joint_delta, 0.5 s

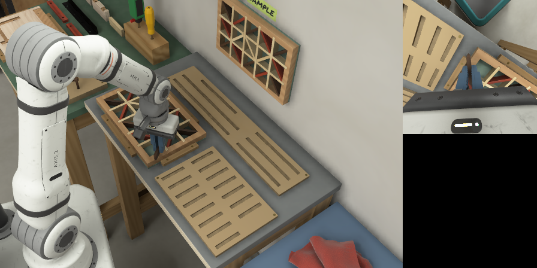R joints -36 12 130 -1 39 -17, 368 219 54, 0 -1 -100, -80 60 -1, 7. Torso joints 480. Camera 195 -602 1049, 23 62 -75, 94 -34 0

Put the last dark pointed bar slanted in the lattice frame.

R449529484502484473493
